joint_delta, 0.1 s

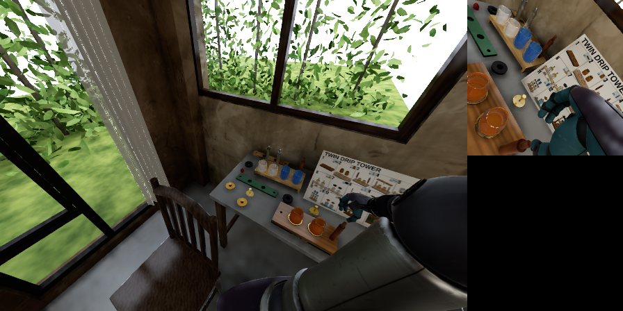R joints 86 14 19 114 43 37 -86, 303 -352 965, 0 -1 -100, 97 -24 0, 33, tips 15 22 124, 24 70 125, 6 70 126, -10 41 64, -22 40 58. Torso joints 631. Base. Camera 26 140 1529, 78 -11 -62, -14 -99 0

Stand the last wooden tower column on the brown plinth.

R391492478441407466733499t500501500i500501500m500500500r500500501l500500502
